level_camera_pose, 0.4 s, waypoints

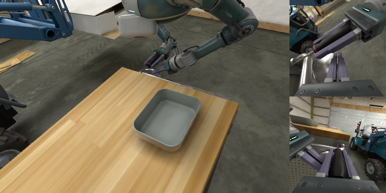R -43 496 743, -57 0 -82, -82 -9 57, 30. L -17 551 752, -67 57 47, 72 35 59, 4. Camera 1395, -9 69 72, 99 14 0
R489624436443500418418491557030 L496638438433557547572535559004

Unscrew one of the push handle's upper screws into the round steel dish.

R490624435443501418447576537000 L496638438433557547572536559000
